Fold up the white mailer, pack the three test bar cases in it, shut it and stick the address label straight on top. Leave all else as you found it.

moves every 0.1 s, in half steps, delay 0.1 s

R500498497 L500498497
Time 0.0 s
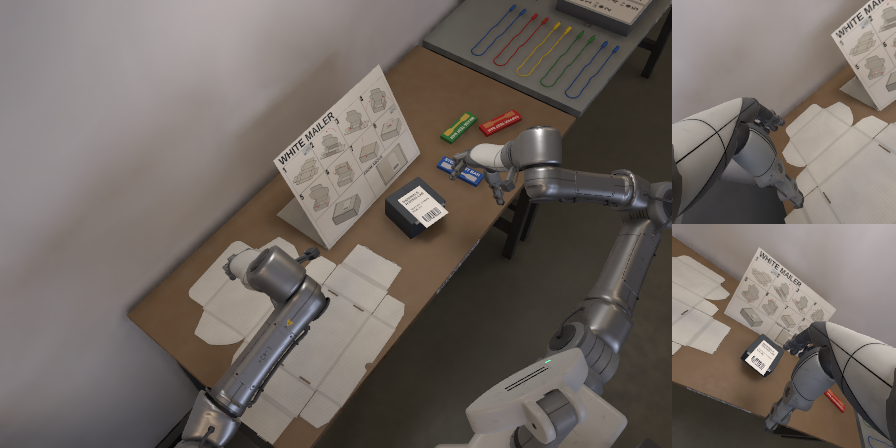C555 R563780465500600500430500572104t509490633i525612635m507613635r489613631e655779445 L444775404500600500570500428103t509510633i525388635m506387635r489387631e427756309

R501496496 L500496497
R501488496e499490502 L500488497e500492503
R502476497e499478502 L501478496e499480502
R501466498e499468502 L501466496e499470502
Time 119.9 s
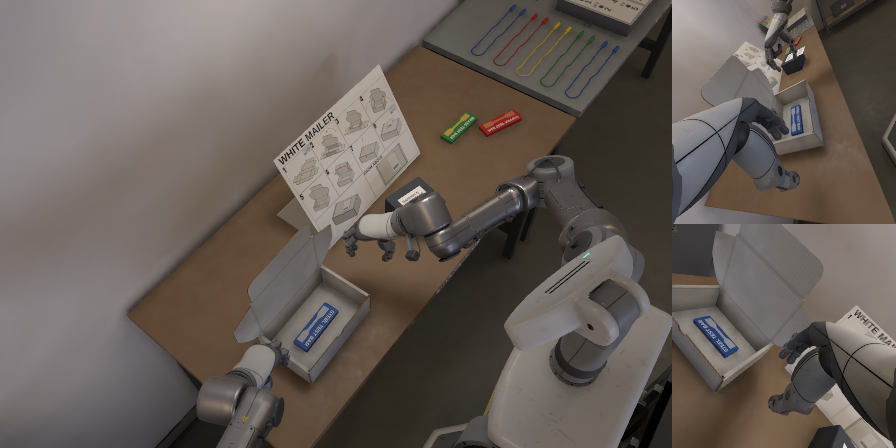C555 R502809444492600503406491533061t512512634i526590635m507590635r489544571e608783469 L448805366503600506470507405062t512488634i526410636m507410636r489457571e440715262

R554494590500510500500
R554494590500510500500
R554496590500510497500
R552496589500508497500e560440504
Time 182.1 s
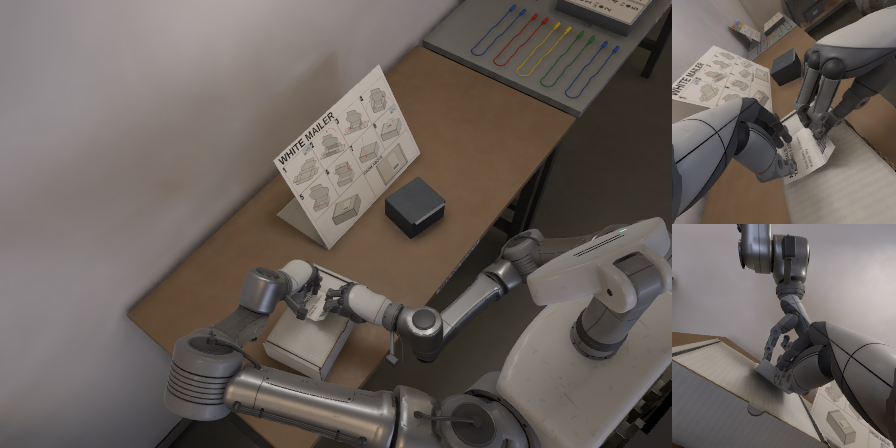C555 R478818412438571534438429534000t518545634i525558635m506555635r489547560e595813437 L463818420500600500451501413026t515471634i525428636m507428636r489456571e439713333

R514498498500488500500t497520492m500493496 L502516501
Rt496520492 L502516501
Rt496520492 L500516500
Rt496519492 L501514498
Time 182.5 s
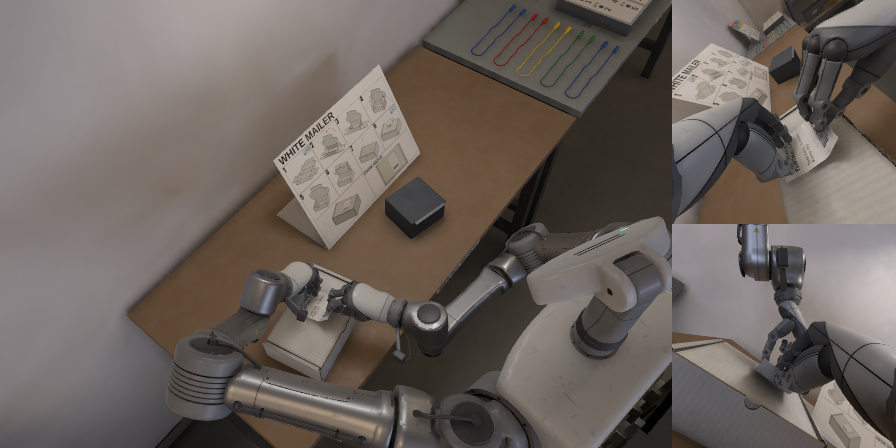C555 R480818412436571530436430530000t518545634i525558635m507556635r489547560e598812441 L463821420500600500451500413026t515471634i525428636m507428636r489456571e439715333

Rt496519492 L501512498
Rt496519492 L503510500
Rt496519492 L503516500
Rt496519492 L501520498
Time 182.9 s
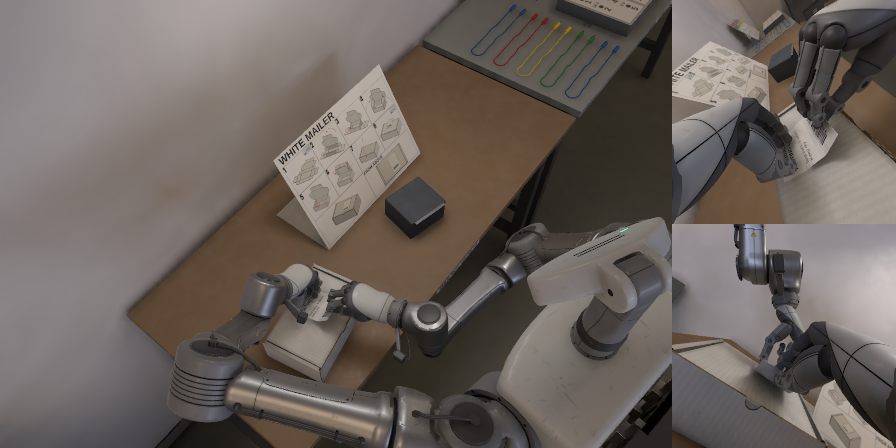C555 R479818412436571530436429530000t518545634i525557635m507556635r489547560e598811440 L463823420500600501451501413027t515471634i525428636m507428635r489456571e439717334

R502498501t498510496i499495498m500496498 L501524498
R500496503t500501500i500501500m500499500 Lt500499500
R498494506t500499500m500501500 Lt500498500m501498500
R496494505i500501500
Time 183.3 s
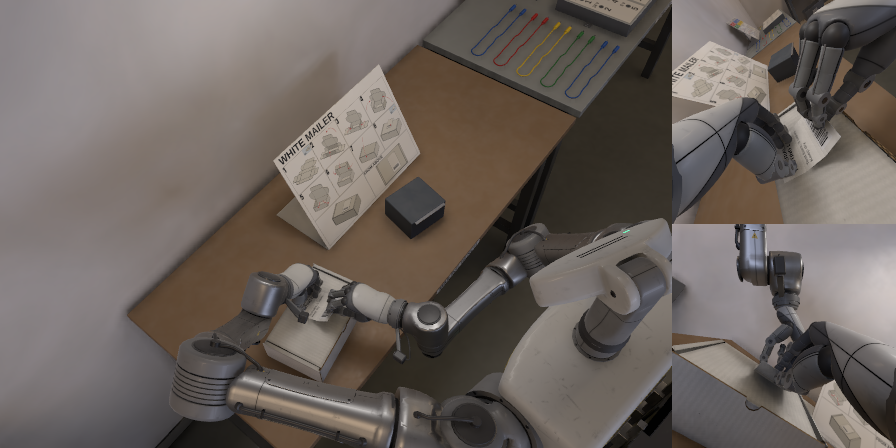C555 R479817411436571530436429530000t518545634i525558635m507556635r489547560e598811440 L463823420500600501451500413027t515472634i525429636m506429635r489456571e439718335

R496494505t500499500i500501500m500501500 Li501499499
R496494505t500499500i500502500m500501500 L501522496500500500500
Rt499494500i500505500m500505500 Lt500497501i501499500m500499501
Rt498489500i500509501m500509500r500498505 Lt500497500i500501500m499501500
